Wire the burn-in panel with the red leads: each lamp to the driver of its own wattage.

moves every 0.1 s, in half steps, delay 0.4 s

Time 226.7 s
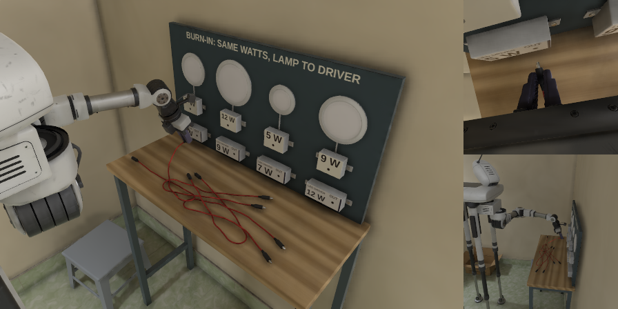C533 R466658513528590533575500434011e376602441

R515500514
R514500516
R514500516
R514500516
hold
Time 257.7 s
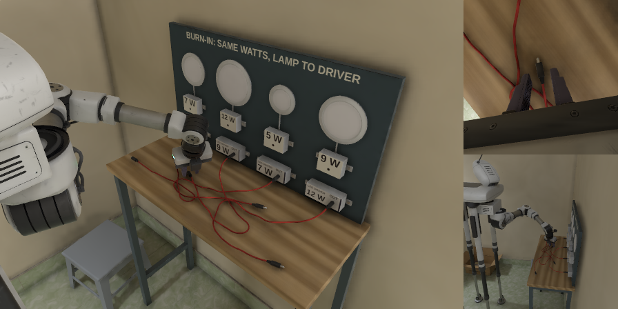C533 R471667476485590540593499538031e392595449

hold
hold
hold
hold
hold
hold
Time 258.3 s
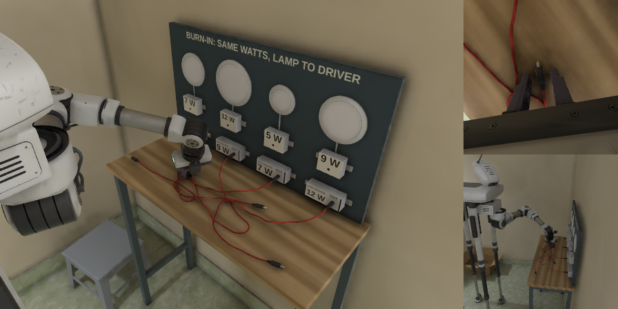C533 R470671478484590540593499538031e392596449

hold
R506478497
R514450487
R534428468500506500500
R552422450502514500500
R569422440502524502500
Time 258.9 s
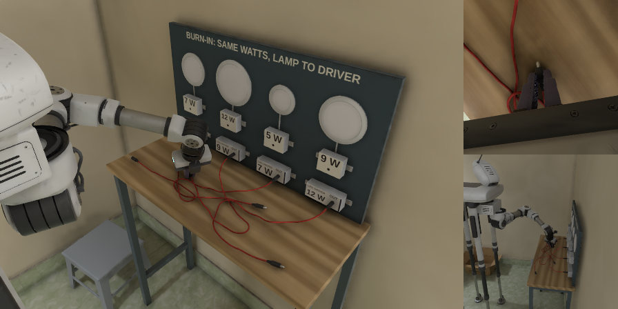C533 R470671478484590540593499538011e392596449

R580428435504534502500
R590440434504542500500
R598450435504544500500
R604460436504546500500
R608466438504546498500
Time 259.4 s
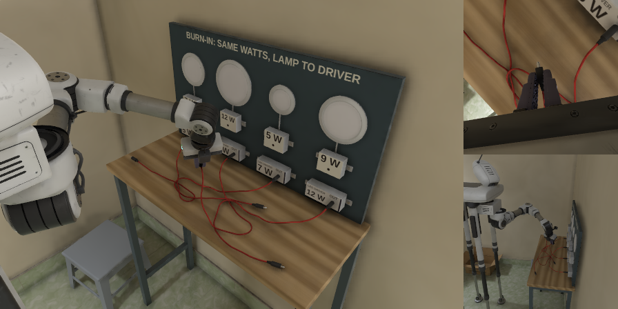C533 R483652468489590543597499526011e398588451

R610472440504546498500
R610476440504546498500
R612480441504546498500
R614480441502548496500
R613482443502546496500
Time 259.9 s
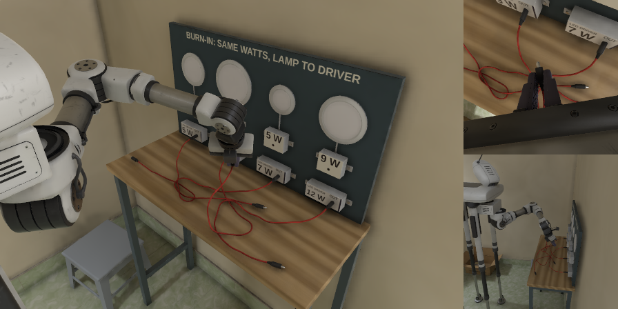C533 R509641452507588547599499487011e417581453

R613484443502544496500
R611488445504538496500
R607492450502530496500
R589500462502518498500
R568504474500508500500
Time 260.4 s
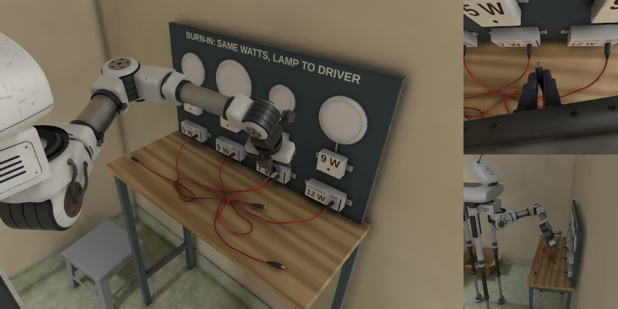C533 R538636437527586543586499448011e439579452

R538504486
hold
R500500502500500498500
hold
hold
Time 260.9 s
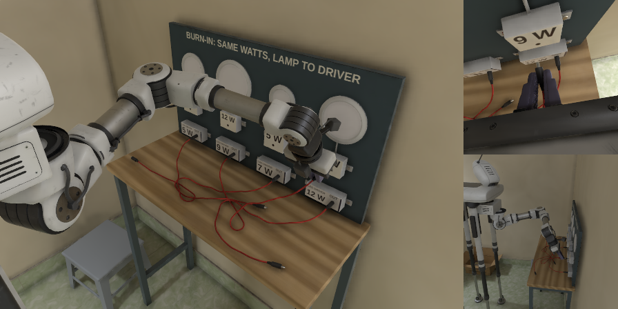C533 R561635428535585539574500433011e459581447

hold
hold
hold
R500500502
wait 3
R505500507502500498500
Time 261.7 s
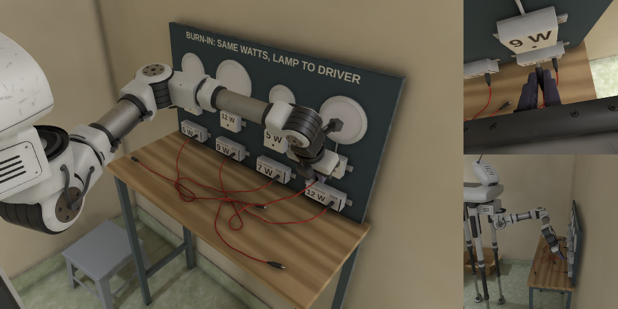C533 R561635427536585539574499433011e460581446

R513500514
R518500518502500498500
R518500518
R516500518
R514500516
R515500514
R514500516
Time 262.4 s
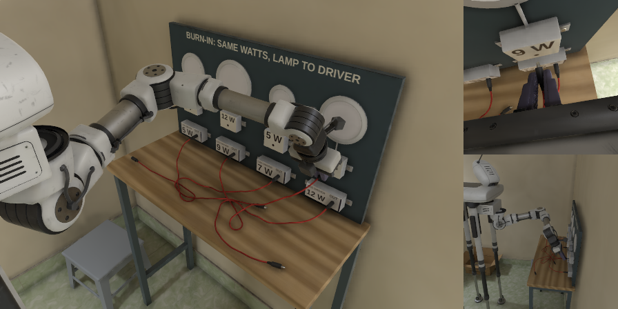C533 R564635431537584540574500433011e460581446

R514500516
R512500516
hold
hold
R504500504
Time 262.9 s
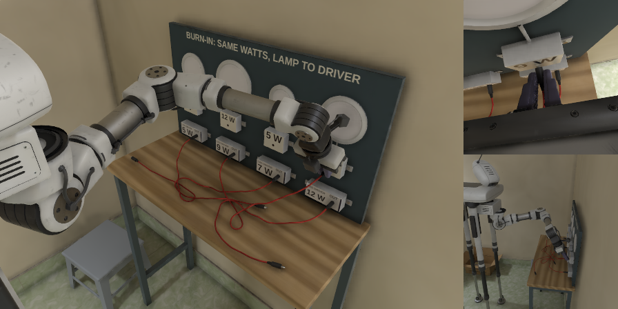C533 R567635434536584540574500433011e462582445

R500500500
R498500500
hold
hold
R498500500500500500520
hold
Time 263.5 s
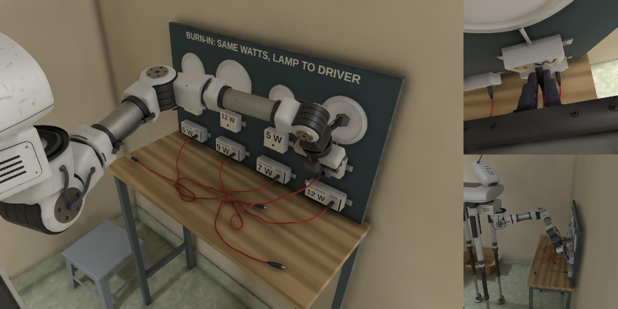C533 R567635434537584540574500433011e462582445

hold
hold
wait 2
R494492497
R483478494
R460476497500508502500
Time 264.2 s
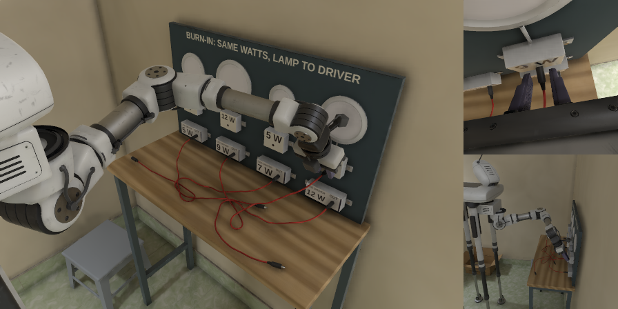C533 R566635434537584540574499433027e461582446

R433492506498522502500
R411512518498538504500
R403524523496552504500
R401530523495562505500
R401532523495564505500
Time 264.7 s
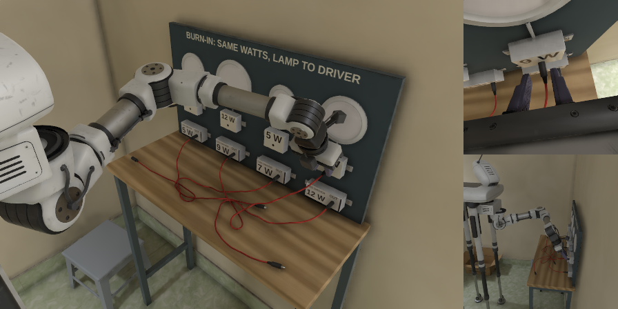C533 R563632433537584539573500432031e458580447

R403534523497566508500
R405538523499566508500
R411548522499564508500
R423558519499564508500
R446562512499556506500
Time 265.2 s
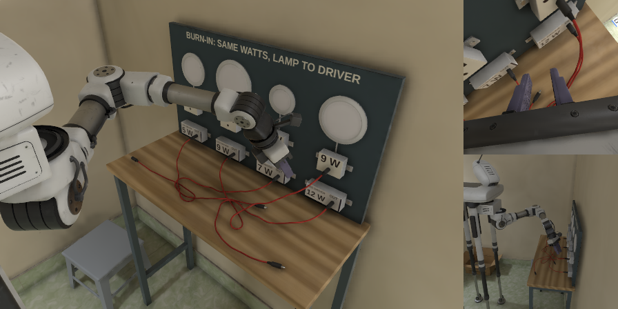C533 R539637437547586518536500407031e425586454

R471560507502542504500
R490546501502524502500
hold
R502506500
hold
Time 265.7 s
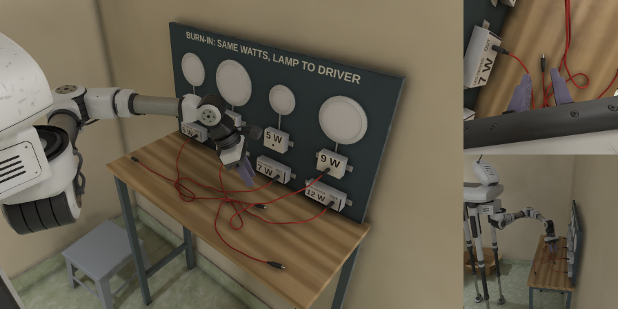C533 R518650442545589492482500402031e401598452

hold
R515524496500504500490
R529548493500506500500
R537562492500508502500
R535558496500506500500
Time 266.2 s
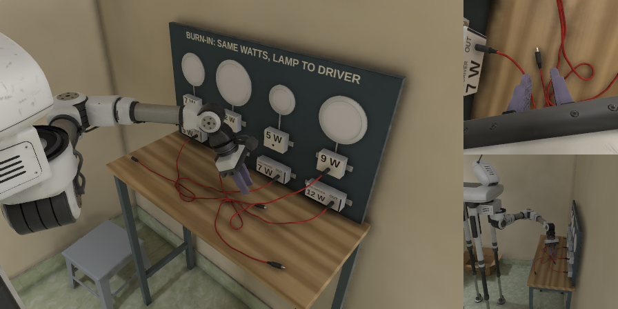C533 R517656442543590488472501404031e401602452

R527546495500504500500
R517532496
R508516497
hold
hold
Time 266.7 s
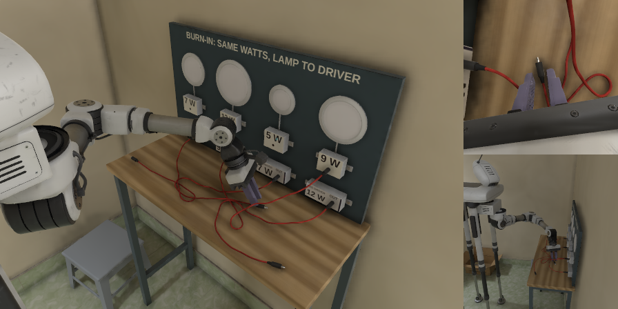C533 R524668441542590486467500406021e409607454

R500502500500500500479
hold
hold
hold
hold
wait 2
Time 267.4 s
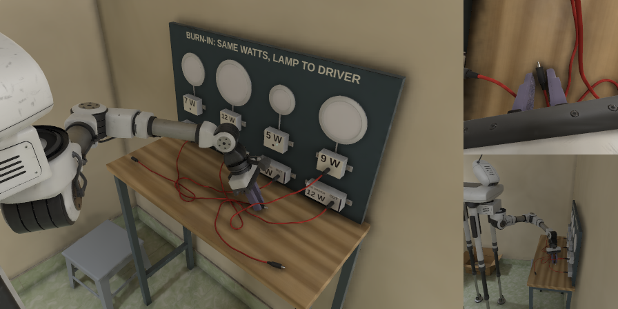C533 R525671441542590486467501406020e411609454

hold
R490478497
R480452500
R458430517500494500500
R438422535500486500500
R426422552500474500500
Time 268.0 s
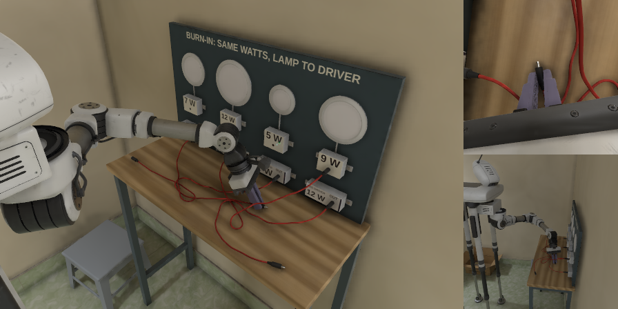C533 R525671441542590486467501406011e411609454

R420426561500464500500
R421438573498456500500e411468469
R422450585498452498500e419476466
R425460594500452498500e433482468
R426464598502452498500
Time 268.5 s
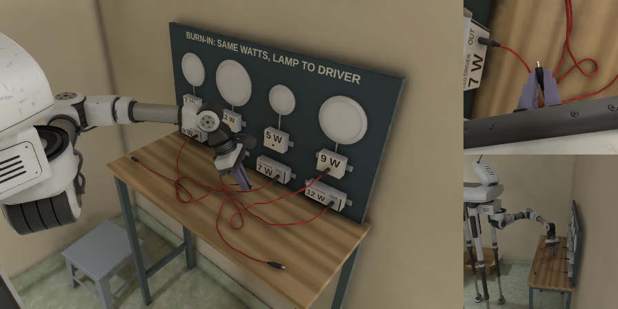C533 R514654446543590490476501403011e398600451

R428472598500452500500
R430476603500452500500
R431478605500452498500
R431480605502450498500
R431482605502450500500
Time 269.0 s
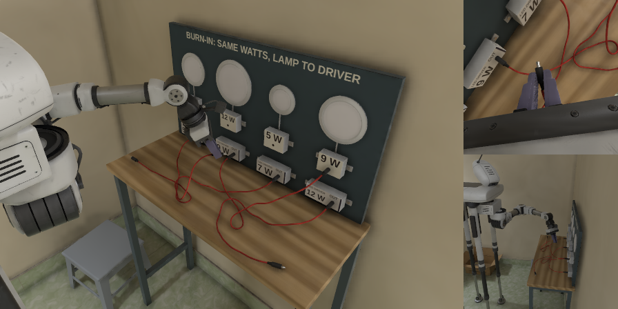C533 R493641468545589508517500401011e379594443

R433484605502454500500
R435488605502460500500
R442492602502470500500
R456498585502482500500
R469504563502492500500
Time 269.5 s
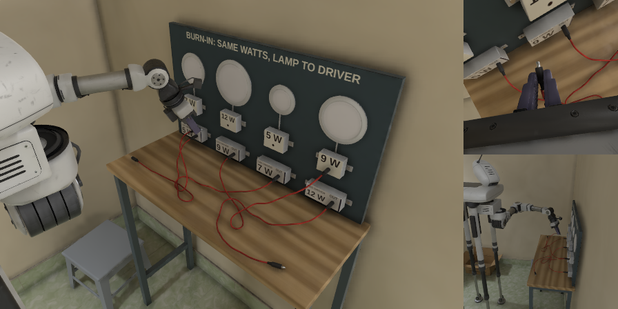C533 R475636494539588526557500418011e371589438

R484504534
R495502511500498500500
hold
R500500498500500500500
R502500500
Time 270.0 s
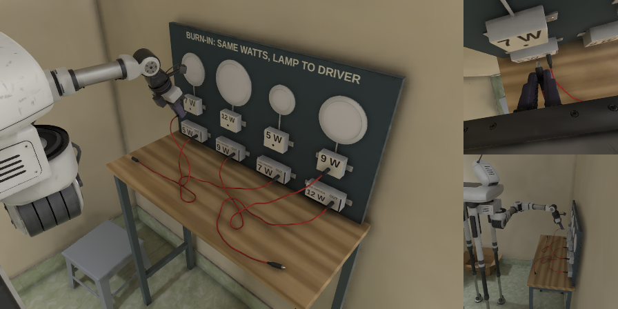C533 R462634515532588535574500433011e372588438

R507500507
R515500514502500498500
R518502518
R518502520
R516500518
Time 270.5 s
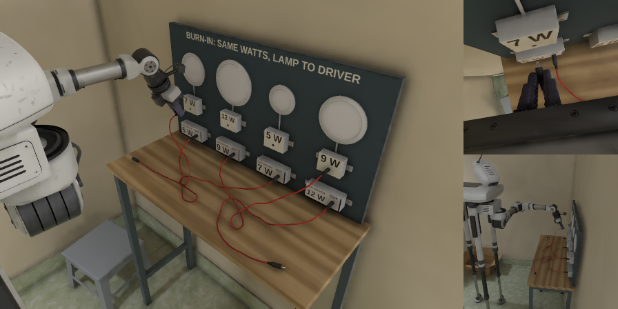C533 R460635518531588536575500433011e373588439

R514500516
R515500514
R516500516
R514500516
R513502514
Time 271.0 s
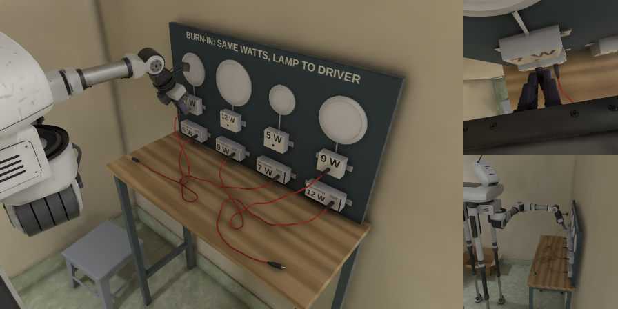C533 R464635522532587536575500433011e377589442

hold
hold
R505500505
R500500500
R500500498
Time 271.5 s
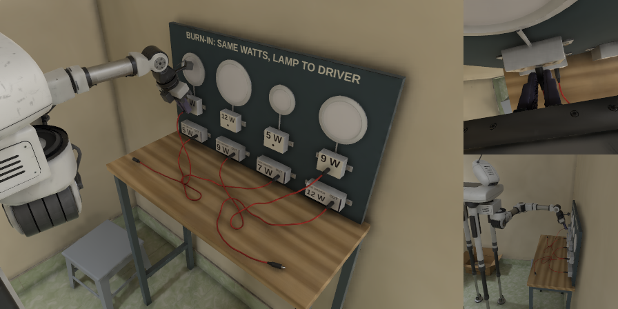C533 R466635524531588535575500433011e380589443

hold
hold
R500500498500502500520
hold
hold
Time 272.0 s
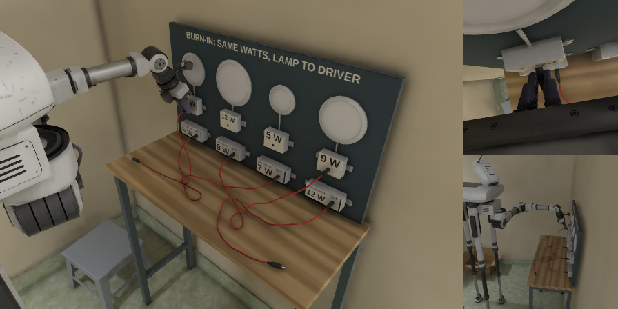C533 R466635524532588536575500433011e379589443

hold
hold
hold
R498498500
R495488495
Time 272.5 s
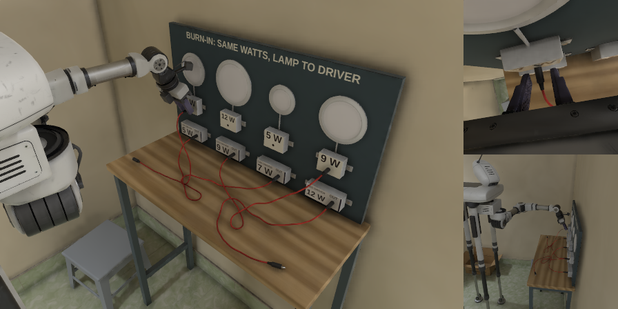C533 R466635524532588536574501433031e379589443

R487478486500498500500
R475474477500490500500
R463478470500482500500
R450494464500464502500
R442514461498448502500
R440528461498436500500
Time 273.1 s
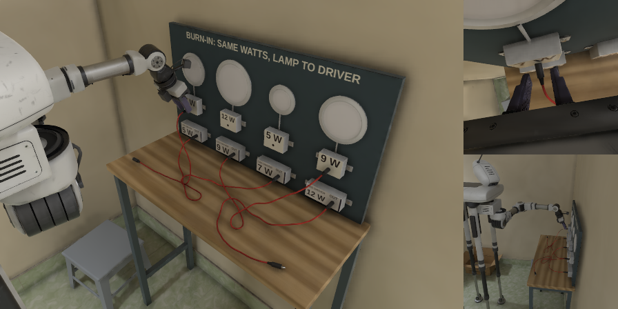C533 R464632522532588537575501434031e378588442

R440534463498432500500
R442538465498430500500
R442540465496430502500
R444542465496430500500
R444542465498430500500e498506500
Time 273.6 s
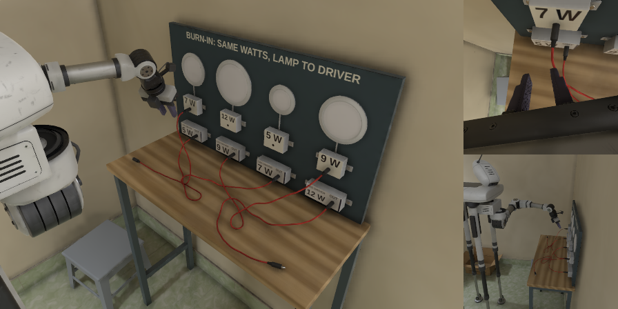C533 R451633512515588545595500469031e369581434

R444542465498430500500
R446542465498430500500
R449540470498432500500
R457540475498438500500
R470536482498454500500
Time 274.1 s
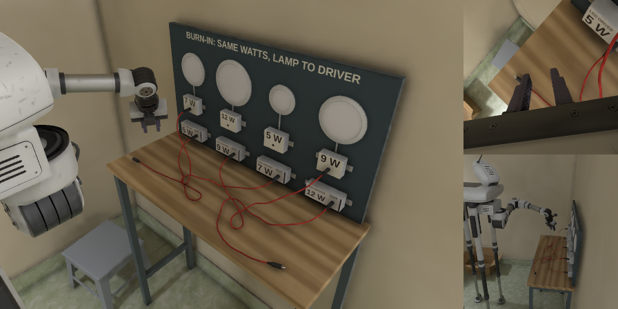C533 R436644503487589544596499529031e367579432

R483532488498472500500
R493520495500486500500
hold
hold
hold
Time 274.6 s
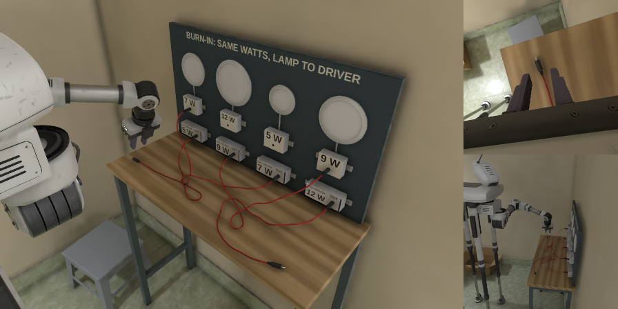C533 R426653497469590532571499570031e367583433

R498526504500496500500
R493552507500492500500
R486564513500490500500
R484558514500490500500
R487544511
